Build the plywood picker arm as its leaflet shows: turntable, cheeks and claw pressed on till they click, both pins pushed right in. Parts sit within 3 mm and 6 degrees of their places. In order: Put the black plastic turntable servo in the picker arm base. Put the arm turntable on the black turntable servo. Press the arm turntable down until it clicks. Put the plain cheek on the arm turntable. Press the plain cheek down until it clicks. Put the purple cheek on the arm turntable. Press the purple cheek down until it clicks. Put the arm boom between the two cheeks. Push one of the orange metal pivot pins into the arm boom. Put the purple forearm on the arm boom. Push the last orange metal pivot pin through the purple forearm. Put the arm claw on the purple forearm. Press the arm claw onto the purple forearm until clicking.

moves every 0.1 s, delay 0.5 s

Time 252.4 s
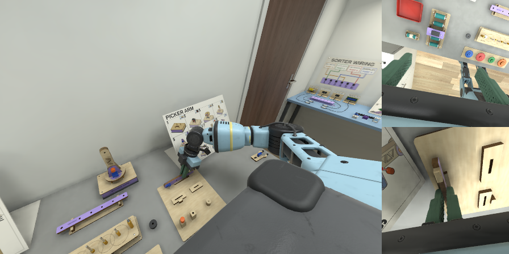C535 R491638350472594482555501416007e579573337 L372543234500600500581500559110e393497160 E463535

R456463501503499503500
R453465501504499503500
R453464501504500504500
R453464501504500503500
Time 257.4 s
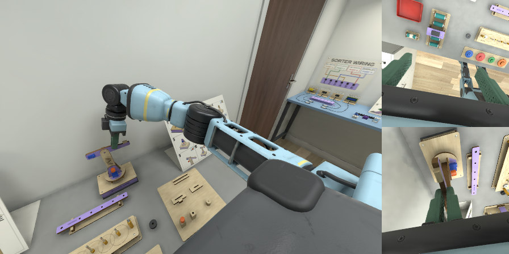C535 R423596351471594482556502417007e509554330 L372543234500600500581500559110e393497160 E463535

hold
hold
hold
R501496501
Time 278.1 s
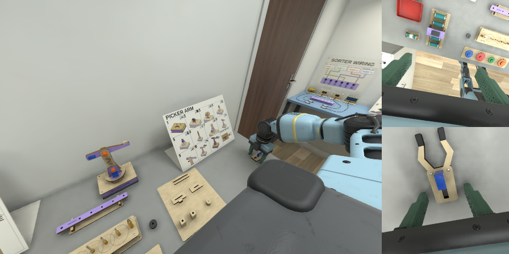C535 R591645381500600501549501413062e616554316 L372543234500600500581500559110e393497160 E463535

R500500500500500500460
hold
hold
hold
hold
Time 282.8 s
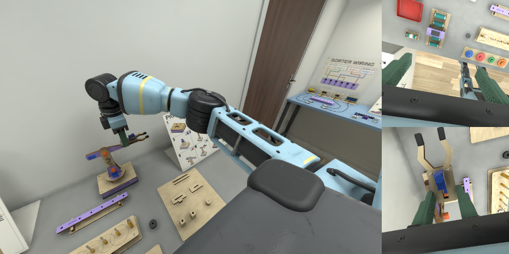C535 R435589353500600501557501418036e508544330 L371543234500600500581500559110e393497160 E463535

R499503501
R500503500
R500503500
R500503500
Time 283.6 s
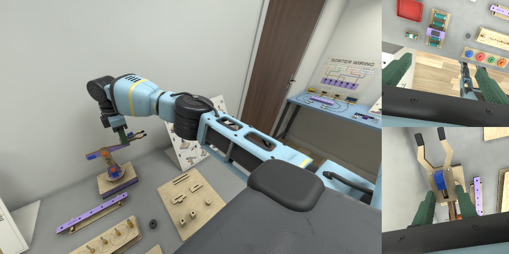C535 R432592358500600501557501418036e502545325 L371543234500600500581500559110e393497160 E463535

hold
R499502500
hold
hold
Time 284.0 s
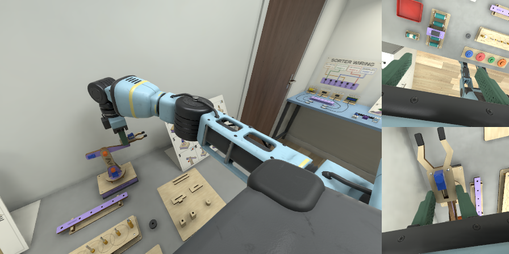C535 R432593358500600502557501418036e502546326 L371543234500600500581500559110e393497160 E463535

hold
hold
hold
hold
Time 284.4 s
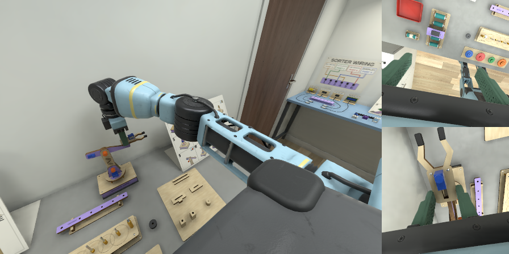C535 R432594358500600502557501418036e502546325 L371543234500600500581500559110e393497160 E463535

hold
hold
R500501500
hold
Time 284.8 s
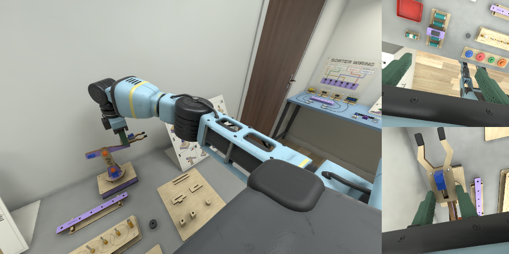C535 R432594358500600502557501418036e502546325 L371543234500600500581500559110e393497160 E463535

hold
hold
hold
hold
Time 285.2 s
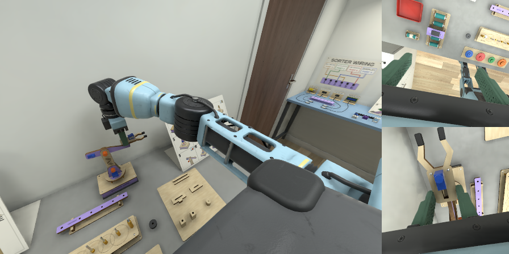C535 R432594358500600502557502418036e502546325 L371543234500600500581500559110e393497160 E463535

hold
hold
R500492500
R501485498
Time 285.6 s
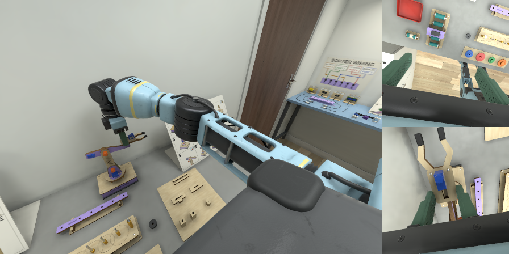C535 R432594358500600502557501418036e502546326 L371543234500600500581500559110e393497160 E463535

R507485491
R514490482e527495519
R517492477
R517491476
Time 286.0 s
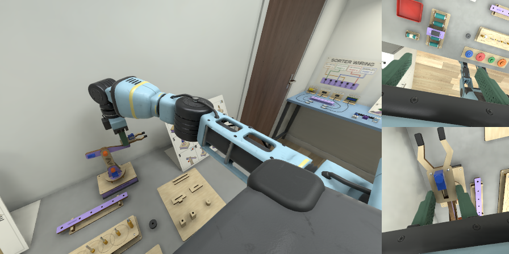C535 R432593358500600501557501418036e502546325 L371543234500600500581500559110e393497160 E463535

R510495483
R500505497
R496509505499500499500
R497505505
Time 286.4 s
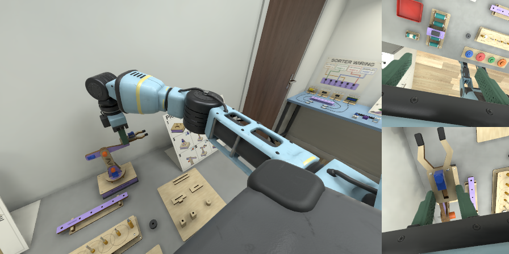C535 R438587349499600502557502418036e511543331 L372542234500600500581500559110e393497160 E463535

hold
hold
hold
hold
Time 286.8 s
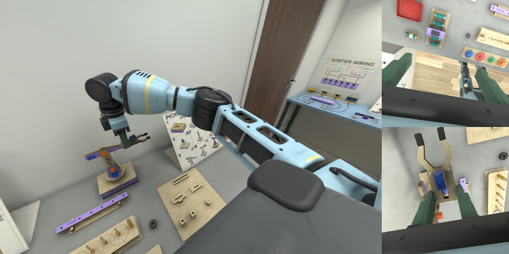C535 R439588348500600501557501418036e514544333 L372543234500600500581500559110e393497160 E463535

R496501505
R492501510
R488502514
R486503516
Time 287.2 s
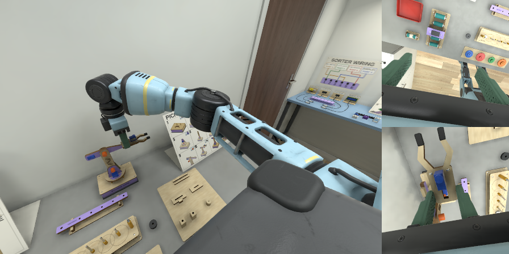C535 R438588348500600501557501418036e513544333 L372542234500600500581500559110e393497160 E463535

R489504514
R492504510
R496504506501501500500
R498504503
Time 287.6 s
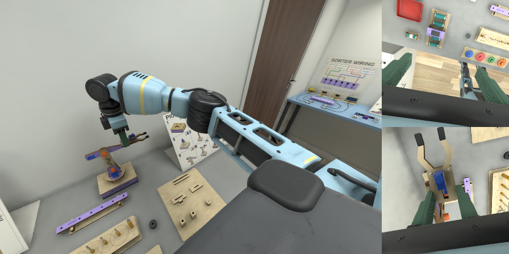C535 R435589352500600501557501418036e508544330 L372542234500600500581500559110e393497160 E463535

R499504501
R500503500
R500503500
R500503500
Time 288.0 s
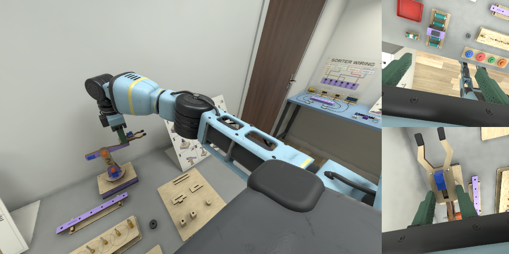C535 R432591357500600501556501417036e502544325 L372543234500600500581500559110e393497160 E463535

R500504500
R500503500
R500503500
R500503500
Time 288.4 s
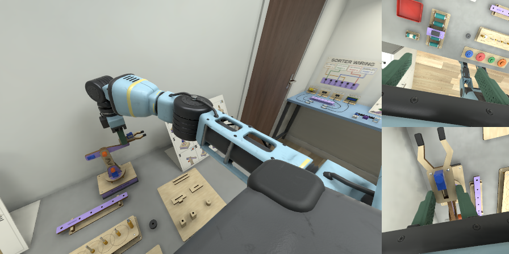C535 R432592357500600502556501417036e501545325 L372542234500600500581500559110e393497160 E463535

hold
hold
hold
hold
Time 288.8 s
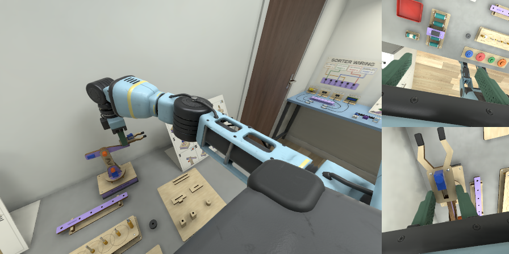C535 R432593357500600502556501417036e501546325 L372542234500600500581500559110e393497160 E463535

hold
hold
hold
hold
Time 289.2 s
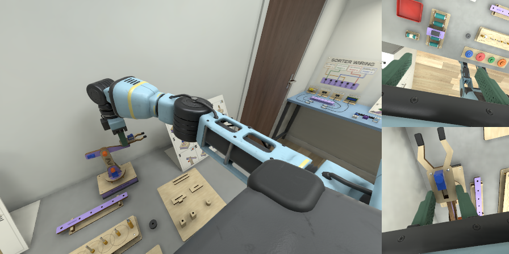C535 R432594357500600502556501417036e502546325 L372543234500600500581500559110e393497160 E463535

R500499500
R500493500
R501486498
R507485490
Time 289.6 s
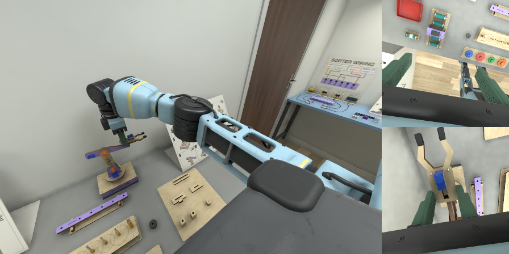C535 R432594357500600502556501417036e502546325 L372543234500600500581500559110e393497160 E463535

R515490482e528495519
R518492478
R517491476
R510496483
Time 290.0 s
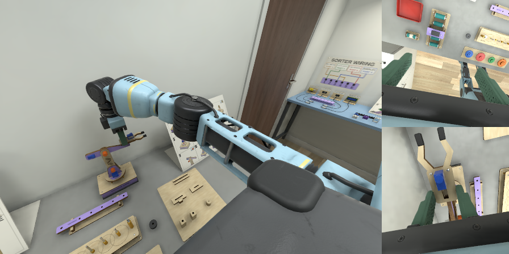C535 R432591357500600502556501417036e502544325 L372543234500600500581500559110e393497160 E463535

R500505497
R496509505499500500500
R497505504
hold
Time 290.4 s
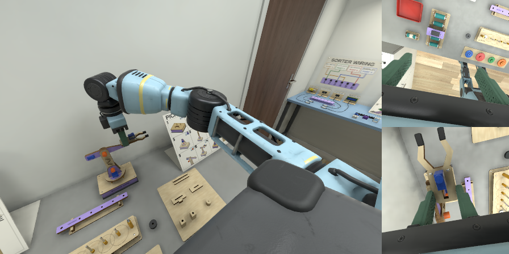C535 R439586347499600502556502417036e513543333 L372543234500600500581500559110e393497160 E463535

hold
hold
R496501506
R492502512
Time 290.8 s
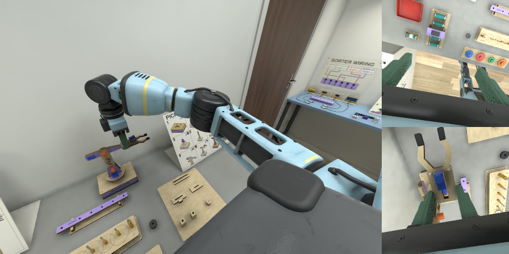C535 R438588348500600501556501417036e513544333 L372543234500600500581500559110e393497160 E463535

R489502515501499500500
R487503517
R489503515501499500500
R492503511
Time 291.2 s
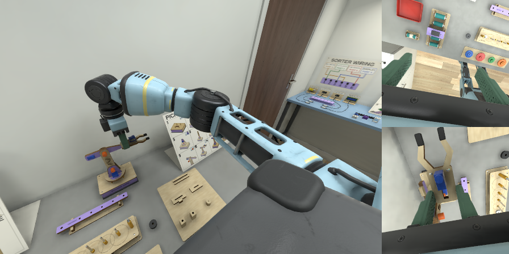C535 R437588349500600501556501417036e512544332 L372543234500600500581500559110e393497160 E463535

R496503507
R498504503
R499504501
R500503500
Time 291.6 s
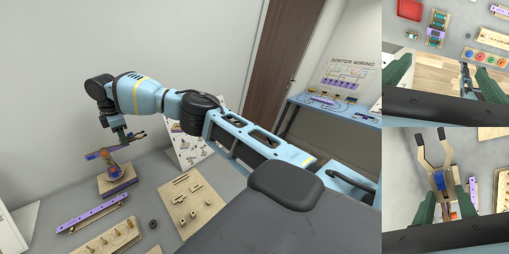C535 R432590356500600502557501418036e504544327 L372543234500600500581500559110e393497160 E463535

R500503500
R500504500
R500504500
R500503501
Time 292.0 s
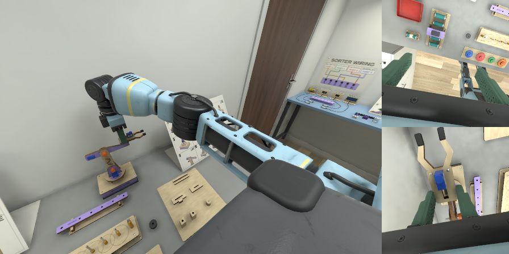C535 R431592358500600502557502418036e501545324 L372543234500600500581500559110e393497160 E463535

R500503501
R500503500
hold
hold
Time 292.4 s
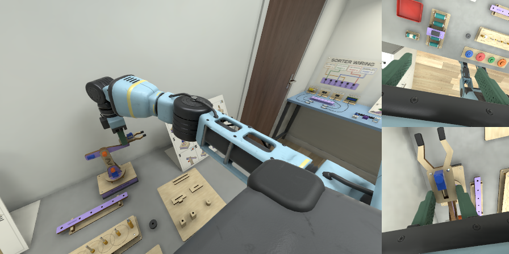C535 R431593358500600502557502418036e501545325 L372543234500600500581500559110e393497160 E463535

hold
R499493500
R501486499
R507486492
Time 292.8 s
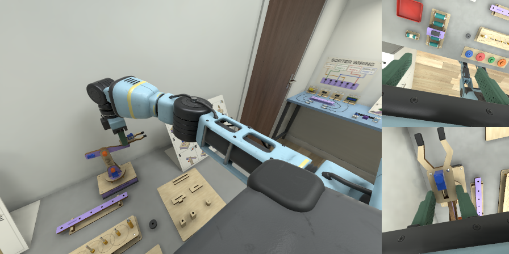C535 R431594358500600502557502418036e501546325 L372543234500600500581500559110e393497160 E463535

R514491484500501501500e528496520
R518491476500501500500
R517491472499501499500
R508499484
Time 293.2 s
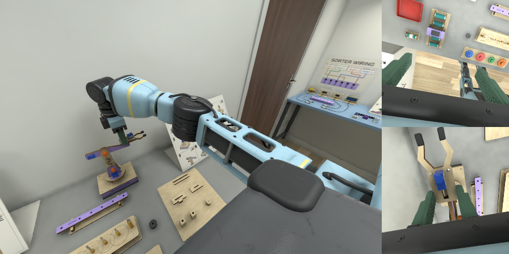C535 R432591358500600502557502418036e502544325 L372543234500600500581500559110e393497160 E463535

R501507499
R498507503
hold
hold
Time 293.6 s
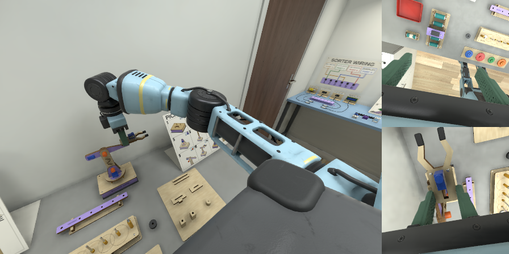C535 R438587348499600503556503417036e513543333 L371543234500600500581500559110e393497160 E463535

hold
hold
R496501505
R493501511
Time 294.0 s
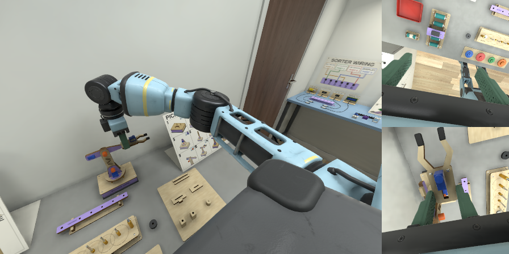C535 R438589348500600502556502417036e513544333 L371543234500600500581500559110e393497160 E463535

R489502515500499500500
R487502517
R490503515500499500500
R493503511
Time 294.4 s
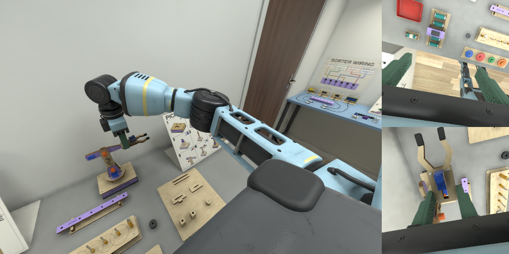C535 R437589349500600502556502417036e512544332 L371543234500600500581500559110e393497160 E463535

R496504506
R498504502
R499503501
R500503501
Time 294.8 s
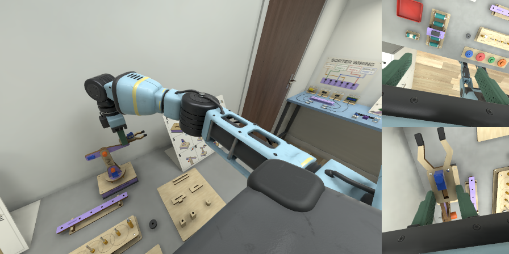C535 R433590356500600501557501418036e504544327 L372543234500600500581500559110e393497160 E463535

R500504500
R500504500
R500503500
R500502500
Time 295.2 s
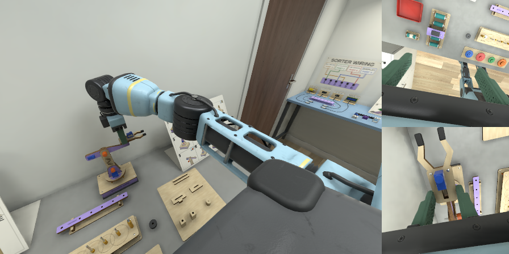C535 R432591357500600501557501418036e501545325 L371543234500600500581500559110e393497160 E463535

R500503500
R500503500
hold
hold
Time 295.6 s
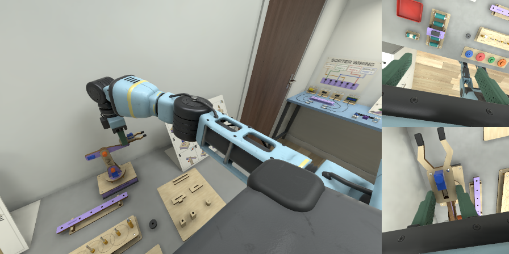C535 R432593357500600501557501418036e501546325 L371543234500600500581500559110e393497160 E463535

hold
hold
hold
hold
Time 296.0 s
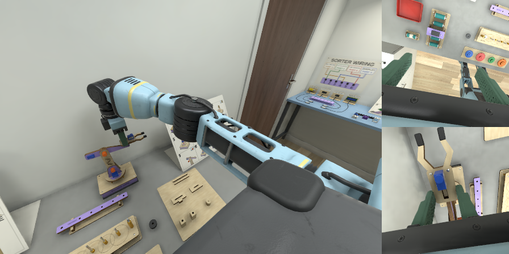C535 R432594357500600501557501418036e502546325 L371543234500600500581500559110e393497160 E463535

hold
hold
R500501500500499501500
R500501500499500501500
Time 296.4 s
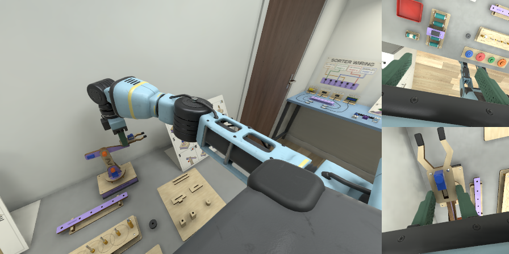C535 R432594357500600501557501418036e502546325 L371543234500600500581500559110e393497160 E463535

R500501501498501502500
R500502501
R501502500499500501500
R500501499499500501500
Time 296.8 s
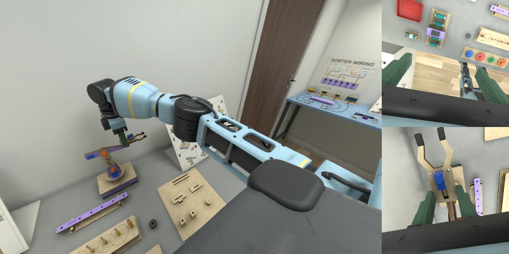C535 R432594357500600502558501418036e502546325 L371543234500600500581500559110e393497160 E463535

R500502500
hold
hold
R500501500500499500516
